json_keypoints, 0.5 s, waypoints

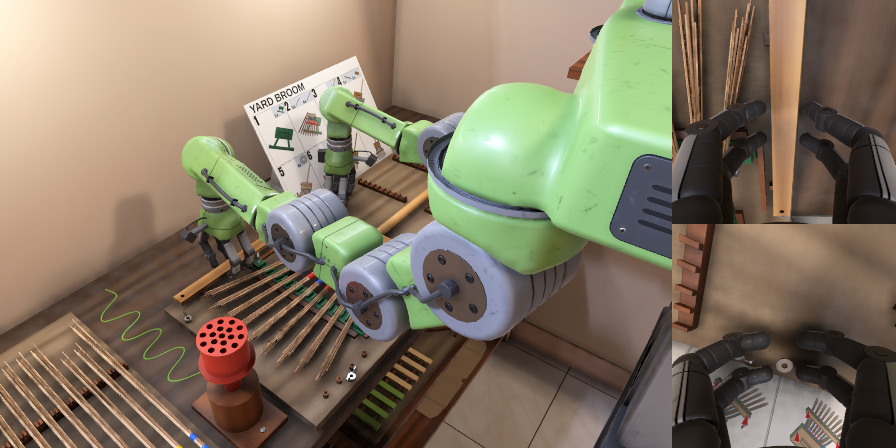R 654 -272 20, 0 0 -100, -43 90 0, 22, tips 18 -19 131, 18 19 131, -18 19 131, -18 -19 131. L 669 81 39, 0 0 -100, 100 0 0, 36, tips 19 26 147, 18 -26 147, -18 -26 147, -18 25 146. Base. Camera -34 554 748, 52 -61 -60, -77 -64 -2
{"right": {"points": [654.8, -272.0, 139.9, 663.4, -290.8, 19.8, 645.5, -253.1, 19.9], "thumb": [18.5, -18.9, 130.6], "index": [18.4, 18.9, 130.7], "middle": [-18.4, 18.7, 130.7], "ring": [-18.4, -18.8, 130.6]}, "left": {"points": [668.7, 81.5, 158.8, 696.4, 81.1, 38.8, 640.9, 81.1, 38.8], "thumb": [18.8, 26.0, 146.8], "index": [18.4, -25.5, 146.8], "middle": [-18.4, -25.8, 146.7], "ring": [-18.4, 25.3, 146.2]}, "base": [0.0, 0.0, 0.000]}

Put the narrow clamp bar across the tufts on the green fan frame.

{"right": {"points": [654.4, -271.7, 134.3, 663.4, -290.8, 14.3, 645.1, -252.4, 14.4], "thumb": [18.5, -19.4, 130.6], "index": [18.4, 19.2, 130.8], "middle": [-18.4, 19.0, 130.8], "ring": [-18.4, -18.8, 131.0]}, "left": {"points": [668.7, 81.4, 158.8, 696.7, 81.1, 38.8, 640.4, 81.0, 38.8], "thumb": [18.8, 26.1, 146.8], "index": [18.4, -25.8, 146.9], "middle": [-18.4, -26.1, 146.8], "ring": [-18.4, 25.6, 146.3]}, "base": [0.1, -0.1, 0.000]}
